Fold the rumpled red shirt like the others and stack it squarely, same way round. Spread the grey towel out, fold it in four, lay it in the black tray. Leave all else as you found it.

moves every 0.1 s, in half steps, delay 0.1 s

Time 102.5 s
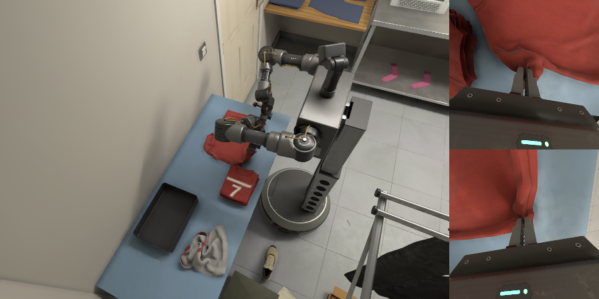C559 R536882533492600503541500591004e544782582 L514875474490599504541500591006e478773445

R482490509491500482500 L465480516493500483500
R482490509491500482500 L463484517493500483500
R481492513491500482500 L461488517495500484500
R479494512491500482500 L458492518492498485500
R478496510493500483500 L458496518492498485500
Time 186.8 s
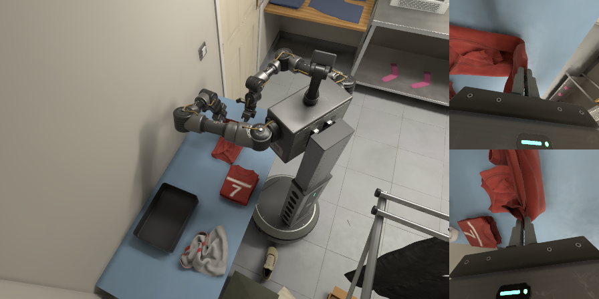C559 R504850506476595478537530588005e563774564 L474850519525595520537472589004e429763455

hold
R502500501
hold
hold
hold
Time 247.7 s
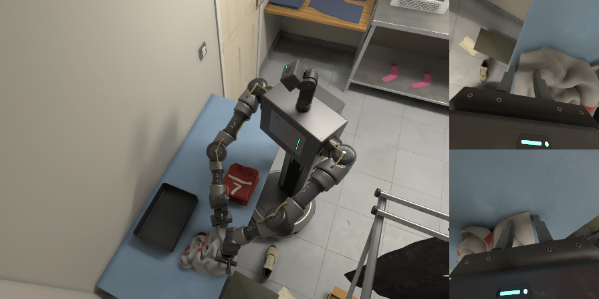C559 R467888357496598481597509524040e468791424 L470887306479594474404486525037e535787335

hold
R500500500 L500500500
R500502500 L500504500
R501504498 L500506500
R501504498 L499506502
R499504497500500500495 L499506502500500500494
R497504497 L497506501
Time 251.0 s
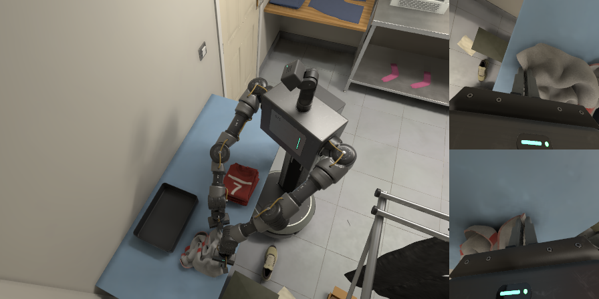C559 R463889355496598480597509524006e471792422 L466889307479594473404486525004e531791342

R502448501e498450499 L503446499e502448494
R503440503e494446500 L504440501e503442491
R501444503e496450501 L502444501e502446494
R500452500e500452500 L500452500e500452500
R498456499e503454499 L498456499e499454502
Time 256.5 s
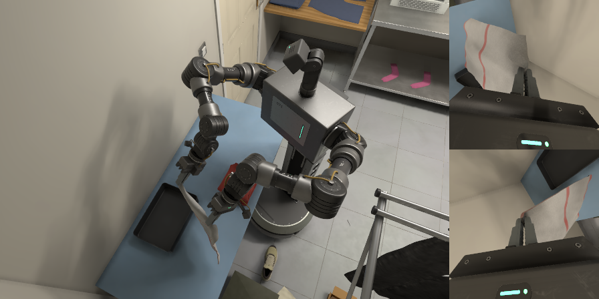C559 R433749365442569456555572541006e458685451 L464749324442569457444428459004e557692326

R485454514495498509500 L490454518496498507500e496470526
R485458512494498506500 L489458515496498507500
R488466511496498505500 L489466513496498507500
R491470508496498505500 L491470510496498507500e497480522
R492474506 L493474508496498505500e499478521
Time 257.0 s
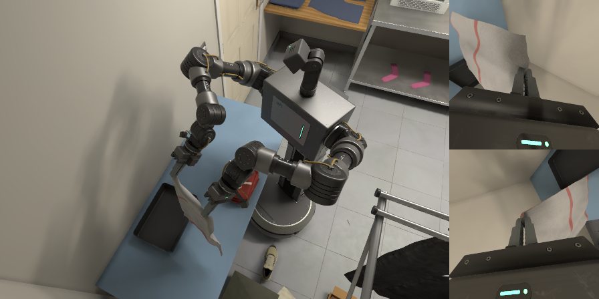C559 R429738368439563452550577539006e457681459 L461738328439564453450423461004e556685333

R496484505 L498484506
hold
R500500500499500502500
hold
hold
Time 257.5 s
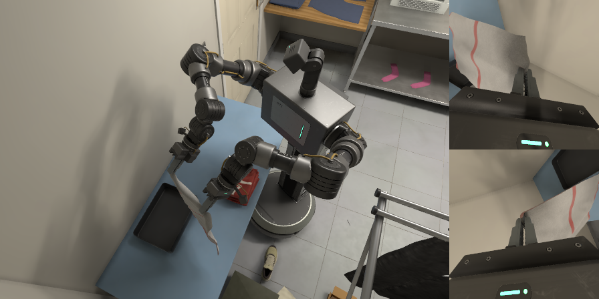C559 R428734369438562451548579539006e457679461 L460735330438562451452421462004e556682335

hold
hold
hold
hold
hold
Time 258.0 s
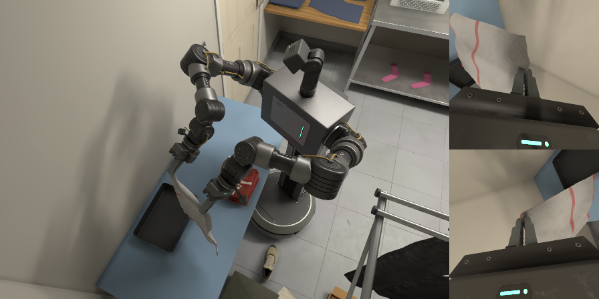C559 R428735369438561451548579538006e457679461 L460735329438562451452421462004e556682335

hold
hold
L500498500
hold
hold
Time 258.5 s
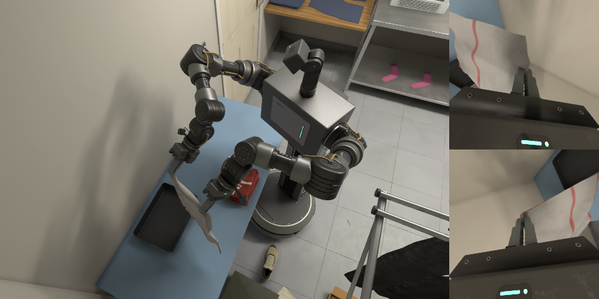C559 R428735369438561451548579539006e457679461 L460735329438562451452421462004e556682335

hold
hold
hold
hold
hold
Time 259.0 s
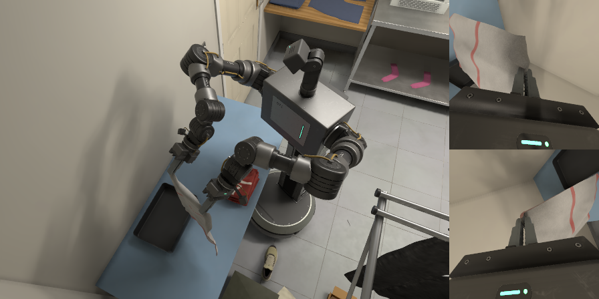C559 R428735369438561451548579539006e457679461 L460735329438562451452421462004e556682335

hold
hold
hold
hold
hold
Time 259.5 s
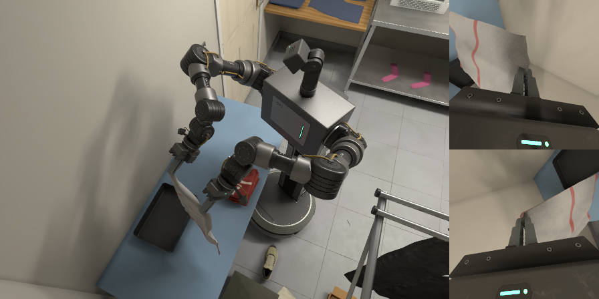C559 R428735369438561451548579539006e457679461 L460735329438562451452421462004e556682335

hold
hold
hold
hold
hold
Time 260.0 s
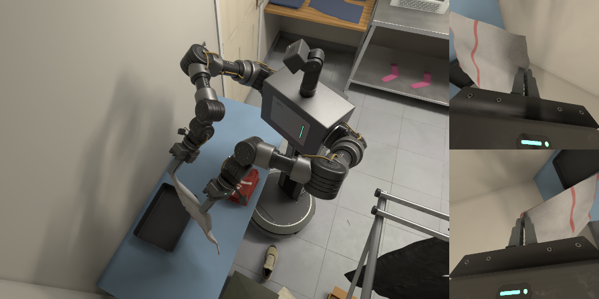C559 R428735369438561451548579539006e457679461 L460735329438562451452421462004e556682335

hold
hold
hold
hold
hold
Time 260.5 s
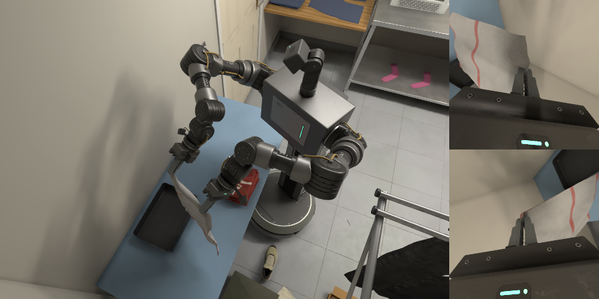C559 R428735369438561451548579539006e457679461 L460735329438562451452421462004e556682335

hold
hold
hold
hold
hold
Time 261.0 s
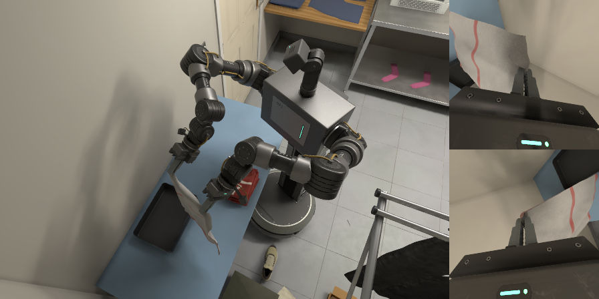C559 R428735369438561451548579539006e457679461 L460735329438562451452421462004e556682335

hold
hold
hold
hold
hold
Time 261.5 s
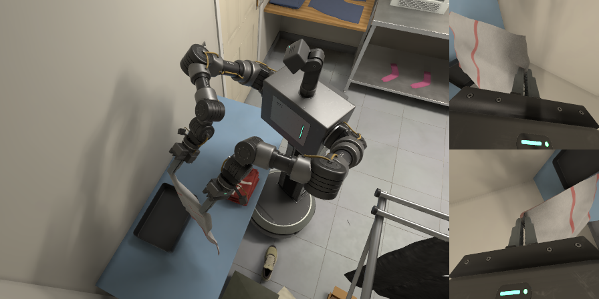C559 R428735369438561451548579539006e457679461 L460735329438562451452421462004e556682335

hold
hold
hold
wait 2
B499500496
B497500489
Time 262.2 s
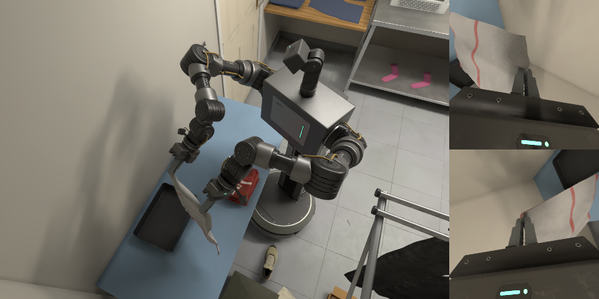C559 R428735369438561451548579538006e457679461 L460735329438562451452421462004e556682335

B494500479
R500498506 L500498506 B491500470
B488500462
L499496508 B486501454
R502498507 B484501447
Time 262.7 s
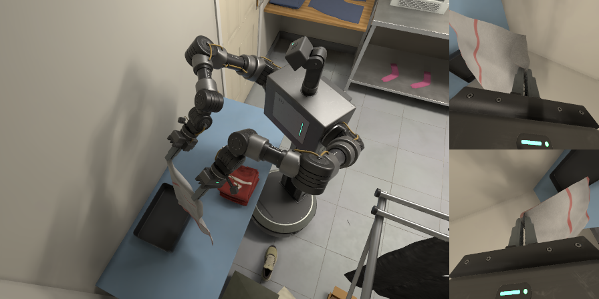C559 R423735388433562458552579533006e461679473 L451735345433562458448421467004e549682340

L501498504 B482501442
B480501436
B479501430
R503498503 B478502426
L501498503 B477502423
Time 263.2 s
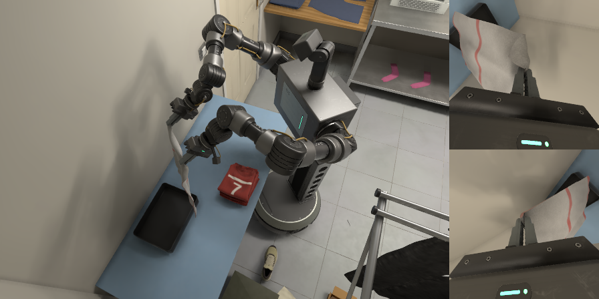C559 R420735433425561475558579520006e477679506 L437735384425562475442421480004e531682355

R503498505 B476502422
B475502421
B475502419
L505498497 B475502420
B476502423
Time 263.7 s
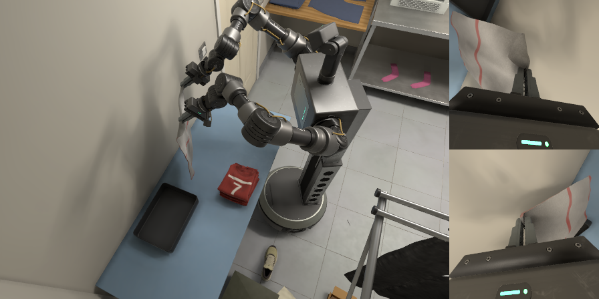C559 R432735489421561499561579501006e508679541 L433735438421562499438421499004e514682381

B477502425
B478502428
L501500498498502499500 B480502434
B481501439
R499498496 L499498496 B483501445
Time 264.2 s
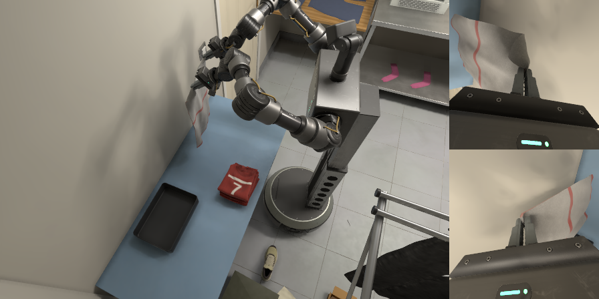C559 R458735534424561520559579484006e545679563 L445735484424562521441421517004e506682408

B485501450
L499500496 B488501459
R497502497 L497502497500500500500 B490501466
L497502497 B492501475
B494501483
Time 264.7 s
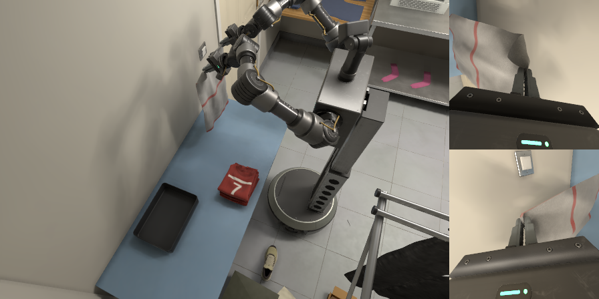C559 R478734556428561533556579475006e571679571 L457735509429562533444421526004e505682426

R495500496 L497500495 B498501492
hold
R497500497
hold
hold
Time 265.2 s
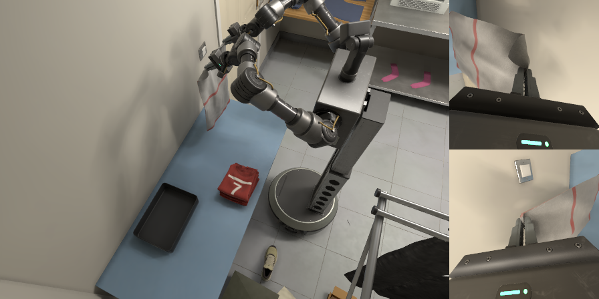C559 R480735558429561534556579474006e575680572 L458735512429562534444421527004e505682428

hold
hold
hold
hold
B500500500
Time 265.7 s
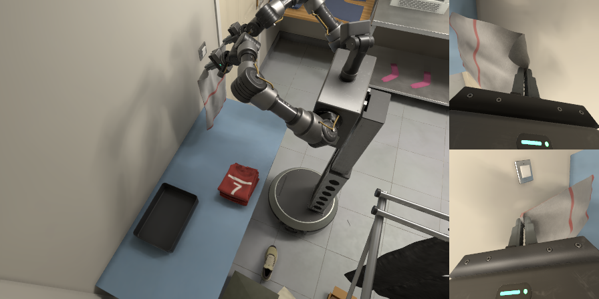C559 R481734559429561534555579474006e575679572 L459735512429562534445421527004e505682429

hold
hold
hold
hold
hold
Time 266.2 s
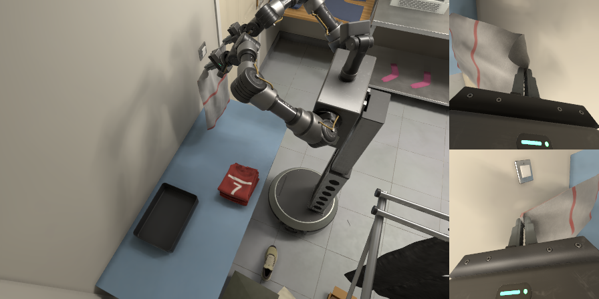C559 R480735559429561534555579474006e575679572 L458735512429562535445421527004e505682429

hold
R500504500 L500504500
R500514500e500516500 L500516500e500516500
R502530501e500532500 L502530501e500532500
R500546500e500544500 L500544500e500544500
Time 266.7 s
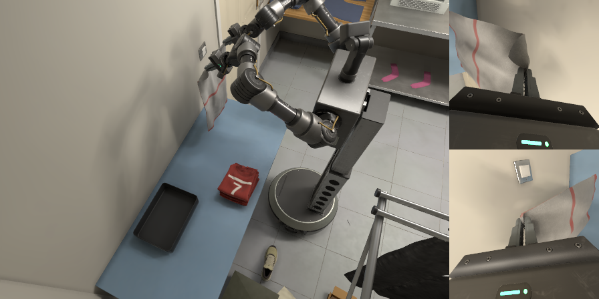C559 R480737558429561534555579474006e575680572 L458737512429562535445421527004e505683429

R500554500e497548501 L500554500e497548501
R500554500e497550501 L500554500e496550501
R500548500e499548502 L500548500e498546499
R500542500e500544500 L501540498e501542498
R503542499e500542500 L503540499e500542500
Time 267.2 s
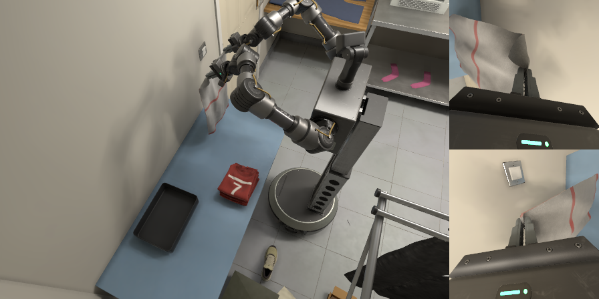C559 R480750559429561534555579474006e575692572 L458750512429562534444421527004e505695429

R503540499e500542500 L503540499e500542500
R500540500e500542500 L500540500e502542501
R500542500e501542498 L500542500e502542501
R500540500e503542499 L500540500e502542501
R500530500e505538497 L500530500e504538499
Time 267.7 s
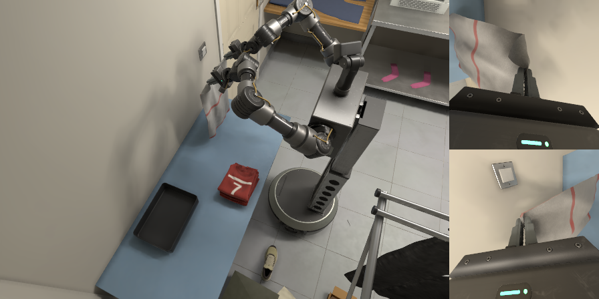C559 R480760558429561534555579474006e575703572 L458761512429562534444421527004e505706429

R502516501 L502514501
R503502499
L503500499
hold
R500502500
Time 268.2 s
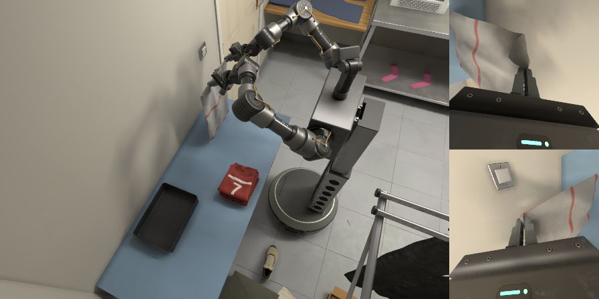C559 R481763558429561534555579474006e576708572 L459763512429562535445421527004e505711429

hold
hold
hold
hold
hold
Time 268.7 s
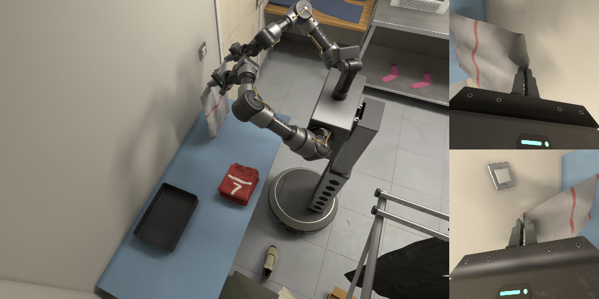C559 R480763558429561534555579474006e575708572 L458764512429562535445421527004e505711429

hold
hold
hold
hold
hold
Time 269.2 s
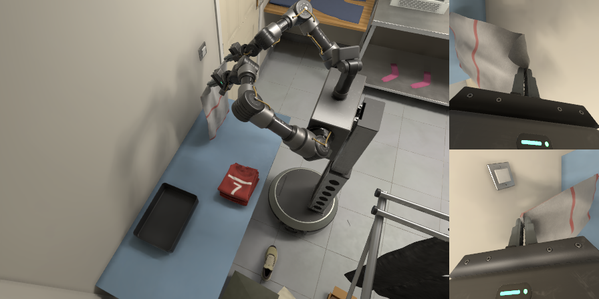C559 R480763558429561534555579474006e575708572 L458764512429562535445421527004e505711429

hold
hold
hold
hold
hold
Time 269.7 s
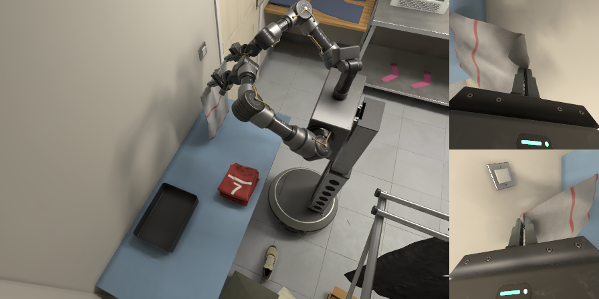C559 R480763558429561534555579474006e575708572 L458764512429562535445421527004e505711429

hold
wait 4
R493500502 L493498502
R485500506501500503500 L484498505499500502500
R478500510 L477500507501500503500
R475500511501500503500 L474500508
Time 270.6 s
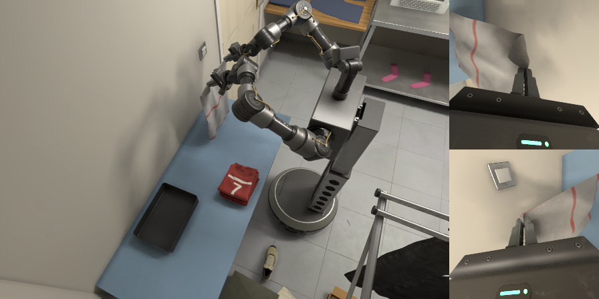C559 R479763559429561535555579474006e575709572 L457763512429562534445421527004e505711429

R473500512 L472498510501500504500
R471498511501498503500 L472498510501498504500
R468498513501498504500 L469500511503498505500
R468500515503500505500 L467500512503500505500
R465500516503500505500 L464498513503500505500
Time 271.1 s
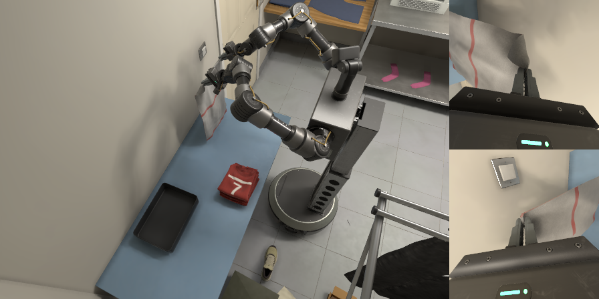C559 R472763562427559534554581475006e572712572 L450763515427559534446419525004e503714431

R461500517 L460498514503500505500
R458500518501498504500 L460500514503498505500
R458500520503498505500 L456500517503498505500
R457500522502500507500 L454500518502500507500e499514523
R453502522502500507500e479518487 L451502522502500507500
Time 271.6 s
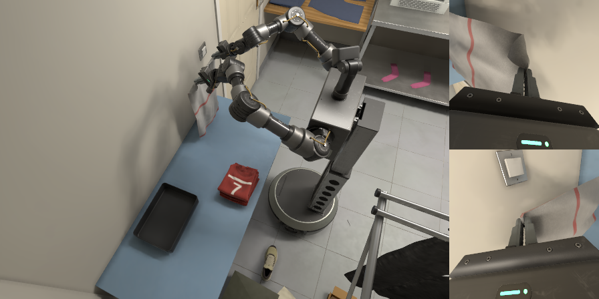C559 R462763566425556535551583477006e568716571 L439763519425556535449417523004e502718435

R448506525502500507500 L448506523502500507500
R445510526504500508500 L446510522504500508500
R458520520 L458520518
R473528512503500503500 L478528510503500505500
R499540502 L503542499499500502500
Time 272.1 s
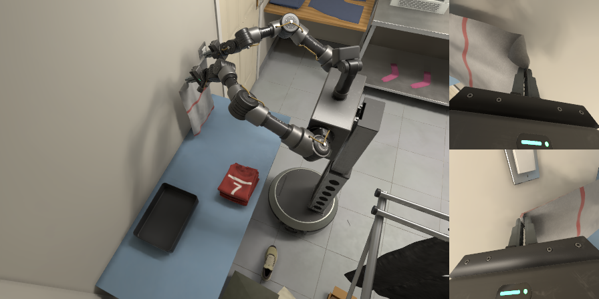C559 R449766572422552536547586478006e561723567 L427766524422552536453415522004e501724441

R520552492498500499500 L520552490498500499500
R532556487497500497500 L530558485497500495500
R534556486497500495500e504508514 L535556484497500495500
R537554483498500493500 L537554483498500493500e494506487
R542552480496500492500 L542552480496500492500
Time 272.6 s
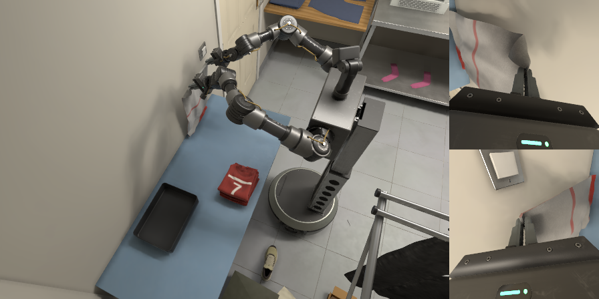C559 R453778570423553535548585478006e561727571 L431779523423554535451416523004e497729439

R547548480496500492500 L547546478496500492500
R552548477496500492500 L552546477496500492500
R554548478496502492500 L552548475496500492500
R552548475497500491500 L552550475496500492500
R550550476497500491500 L550550476496500492500
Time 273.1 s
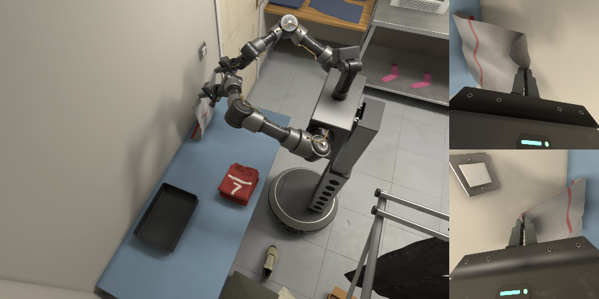C559 R465791565426559533553581475006e563729575 L443791517427559534446419525004e496731435

R550552476496500492500e501506509 L550552476496502492500
R549554478494500492500e501508509 L550552476497502491500
R551554479494498492500e501512511 L550552476497502491500
R552554477494498492500e501516511 L550554476497502491500
R550552476494498492500e499514508 L552554477497502491500
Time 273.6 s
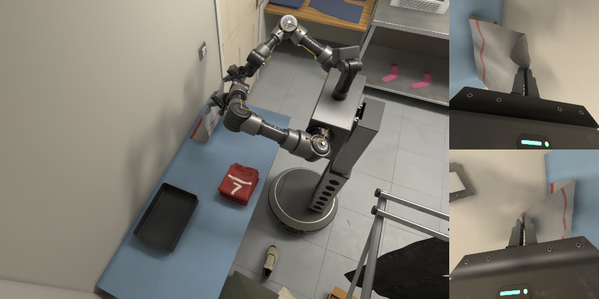C559 R477805559430565530559576473006e563731578 L456804511431565533441424527004e493734433

R550554476494498492500 L552556477497502491500
R552556477494498492500 L550554476497502491500e495514503
R552556477494498492500 L550554476497502489500
R552554477494498492500 L552554477497502489500
R552554477496498492500 L552554477497502491500
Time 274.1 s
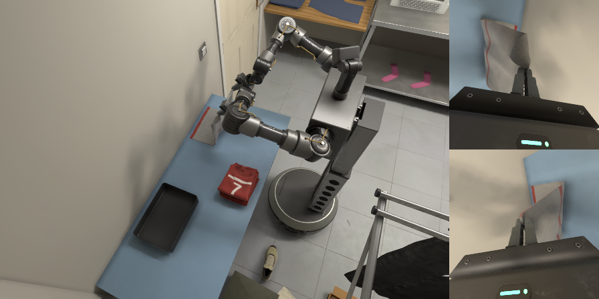C559 R490818553434571526564571470006e563736580 L469818505437570533436429529004e492738433

R550554476496498492500 L550554476497502491500
R550556476494498494500 L550554476499502491500
R549554478494498494500e492526499 L550554476499502491500
R549554478494498494500 L550554476499502491500e498524512
R549554478494498494500 L549554478499502491500
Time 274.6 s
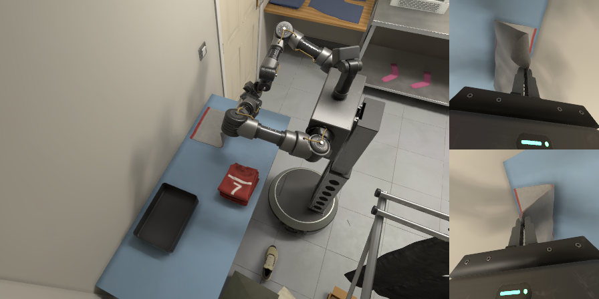C559 R503832547438575521569565468006e560743581 L481832499443575534431434531004e490746435

R549554478494498494500 L547552478499502491500
R547552478496498494500 L547554478499502491500
R547552478496498492500 L547552478499502491500
R547550478496498492500 L547550478499502491500
R547550480494498494500 L547548478499502491500
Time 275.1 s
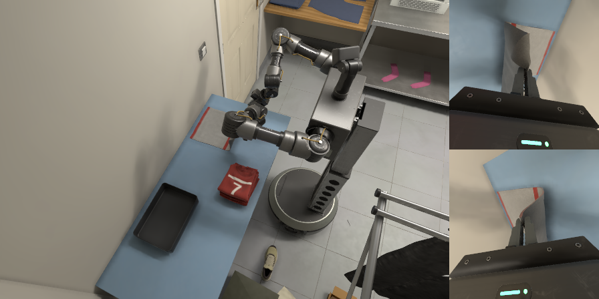C559 R515846542441579516573560467006e557752579 L493846494449579534428440533004e490754438

R547550480494498494500e490534492 L547548478499502491500
R547546480494498494500e487534489 L547548478499502491500
R547544480496498494500 L547546480498502493500
R547544478496500494500 L545544479498500493500
R544542481497500495500 L543540478497500495500
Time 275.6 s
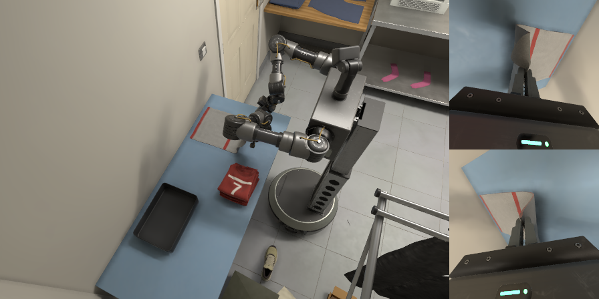C559 R527858536445583511576555465006e555762577 L505858489456583534424445535004e490765442

R544540481497500495500 L545540479497500495500
R542538480 L545540479497500495500e514536534
R542538480497500495500 L542538480498500493500e517528531
R542536480 L540534482498500493500e522518537
R542534482497500495500 L540534482497500495500e526516549
